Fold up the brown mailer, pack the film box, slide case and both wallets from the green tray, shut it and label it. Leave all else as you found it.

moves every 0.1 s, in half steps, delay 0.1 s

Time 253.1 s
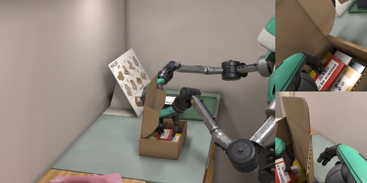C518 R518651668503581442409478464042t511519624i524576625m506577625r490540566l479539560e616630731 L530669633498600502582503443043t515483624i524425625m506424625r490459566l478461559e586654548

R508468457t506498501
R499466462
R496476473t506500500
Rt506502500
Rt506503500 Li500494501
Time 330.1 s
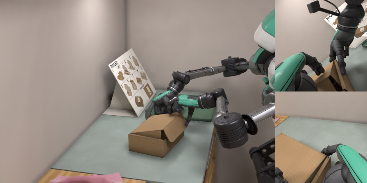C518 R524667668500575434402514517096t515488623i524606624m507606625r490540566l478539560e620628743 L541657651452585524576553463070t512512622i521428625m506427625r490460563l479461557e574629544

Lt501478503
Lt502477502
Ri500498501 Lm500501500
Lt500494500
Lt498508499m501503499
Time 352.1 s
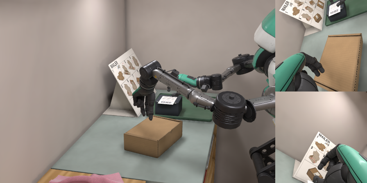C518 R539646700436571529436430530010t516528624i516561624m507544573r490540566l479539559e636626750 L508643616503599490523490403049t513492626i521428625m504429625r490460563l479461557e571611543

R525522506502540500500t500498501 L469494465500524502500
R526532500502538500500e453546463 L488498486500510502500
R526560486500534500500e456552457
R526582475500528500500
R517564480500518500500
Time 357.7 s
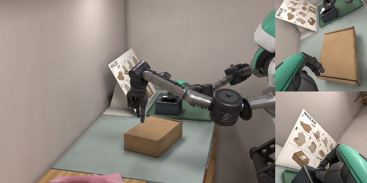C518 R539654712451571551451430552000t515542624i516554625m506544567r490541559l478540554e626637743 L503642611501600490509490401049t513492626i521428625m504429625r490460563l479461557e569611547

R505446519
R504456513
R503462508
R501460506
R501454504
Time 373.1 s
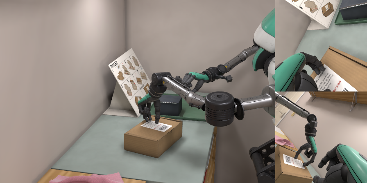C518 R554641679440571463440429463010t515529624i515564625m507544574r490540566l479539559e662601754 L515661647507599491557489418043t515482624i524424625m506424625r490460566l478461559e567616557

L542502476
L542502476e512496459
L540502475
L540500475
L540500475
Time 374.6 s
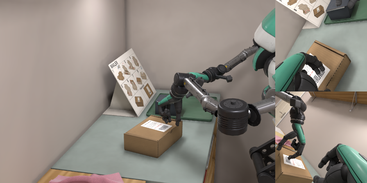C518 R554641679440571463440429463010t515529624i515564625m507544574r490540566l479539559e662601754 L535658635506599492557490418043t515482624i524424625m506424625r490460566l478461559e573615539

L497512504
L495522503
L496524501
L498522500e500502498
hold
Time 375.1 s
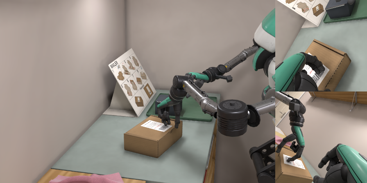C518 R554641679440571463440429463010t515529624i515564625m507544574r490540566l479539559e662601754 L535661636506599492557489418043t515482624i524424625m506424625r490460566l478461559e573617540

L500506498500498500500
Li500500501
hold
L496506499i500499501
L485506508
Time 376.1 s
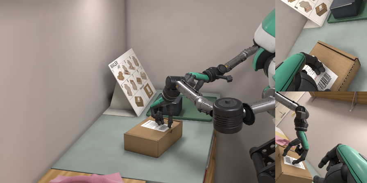C518 R554641678440571463440429463010t515529624i515564625m507544574r490540566l479539559e662601754 L527662640506600492557490419041t515482624i523427625m506426625r490460566l478461559e571617545

L460504523
L461502521m500496501
L461502521m500495501
L463502519
L476504513i501497501
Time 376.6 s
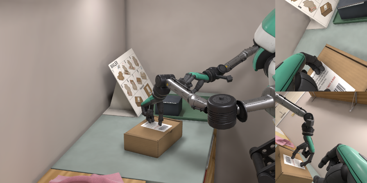C518 R554641678440571463440429463010t515529624i515564625m507544574r490540566l479539559e662601754 L517661646506599492557490419043t515482624i523424625m506425625r490460566l478461559e568617554

hold
hold
L498504498
L490506484
L480506469
L476506456i500499500m499498501e505496479
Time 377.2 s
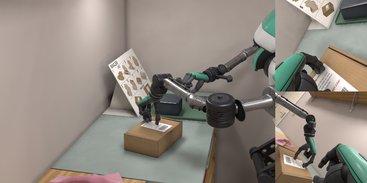C518 R554641679440571463440429463010t515529624i515564625m507544574r490540566l479539559e662601754 L515661646506600493557491418045t515482624i524423626m506423625r490460566l478461559e567617556

L480506455i499500500m499499501e505494477
L499506462i499502500m499500501
L523508469m500502500
L536508473i499503500m501503499
L540508473m501503499
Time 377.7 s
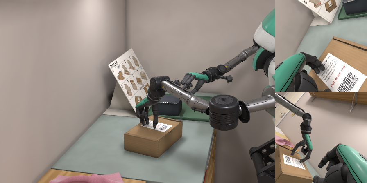C518 R554641678440571463440429463010t515529624i515564625m507544574r490540566l479539559e662601754 L513661637505600493557491418046t515482624i524422626m505421626r490460566l478461559e569616549

L540508473m501503500
L540508473m500501500
L540508473i501502499
L542508476
L540506475
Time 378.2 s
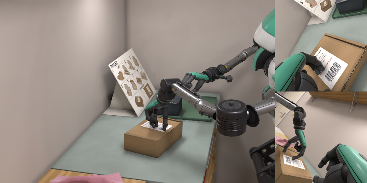C518 R554641678440571463440429463010t515529624i515564625m507544574r490540566l479539559e662601754 L522662631505600493557491419044t515482624i523423625m506425625r490460566l478461559e573617540

L538506477
L527506484
hold
Li500500501
Li500499501
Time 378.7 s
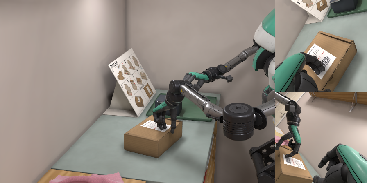C518 R554641678440571463440429463010t515529624i515564625m507544574r490540566l479539559e662601754 L530662627505600493557491419043t515482624i524425625m506424625r490460566l478461559e576617534

R500498500t500497500i500503500 L501498496t500503500i500495501m500496501
R501492504t500492500i500509500 L500466486t500509500i500488500m500489500e501480492
R505488509t500487500i500514500 L498430473t500514500i499481499m500481500e504466484
R506484511t500484500i499516500 L492410456t500517500i500483499m500482499e512462475
R509482509t500482500i499517500 L490416440500502500500t500517500i500485500m500485500
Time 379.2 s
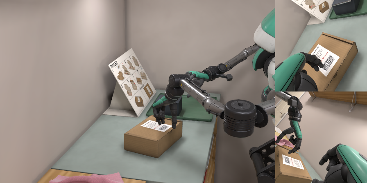C518 R554639680440571463440429463026t515519624i515576626m507544574r490540566l479539559e663600753 L529653623506600492557490419069t515493625i523410625m506409625r490460566l478461559e577614532

R507482509t500482500i500517500 L487438421500506500500t500516498i500491500m500487500
R507484509t500482500i500516500 L485460409498510500500t500510498i500495500
R505484511t501483498i501516498 L482472400498512498500i500496499
R506484511 L482474398500512498500
R506484511t500495499 L484476399500512500500
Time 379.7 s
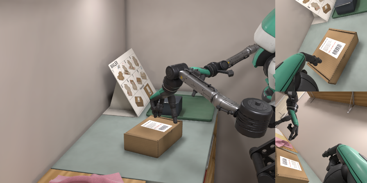C518 R556635682440571463440429463068t515491624i515603625m507544574r490540566l479539559e668599752 L525640602506599492552490415096t515512623i524395625m506394625r490460566l478461559e584610522

R506482511e523522497 L484476401500512500500e537490471
R504484513502500498500 L483476405498512500500
R505484511 L485476409498512500500
R505492505500498500500 L491484438
Re510544499 L496494471e509494495
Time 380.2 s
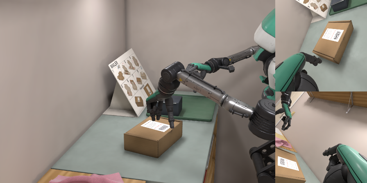C518 R557631685440571464439430463072t515488623i515606624m507544574r490540566l479539559e674603751 L521634576504599491542490410096t515512623i524396625m506394625r490460566l478461559e594608513

Le502498502
R500502502 L500502502500500498500
hold
hold
hold
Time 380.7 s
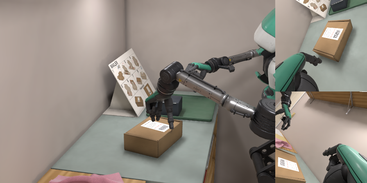C518 R557631685440571463440430462072t515488623i515606624m507544574r490540566l479539559e674608751 L521634576505599491542490410096t515512623i524396625m506394625r490460566l478461559e593608514

hold
hold
hold
hold
hold
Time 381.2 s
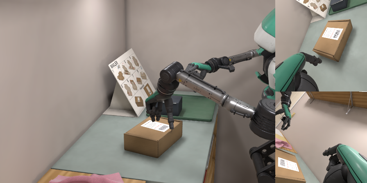C518 R558631685440571463440430462072t515488623i515606624m507544574r490540566l479539559e674608751 L521634576505599491542490410096t515512623i524396625m506394625r490460566l478461559e593608514

hold
hold
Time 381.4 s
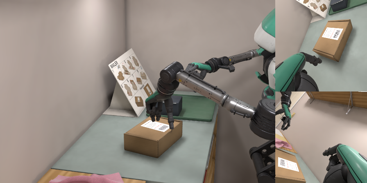C518 R558631685440571463440430462072t515488623i515606624m507544574r490540566l479539559e674608751 L521634576505599491542490410096t515512623i524396625m506394625r490460566l478461559e593608514

hold
hold
hold
hold
hold
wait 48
done
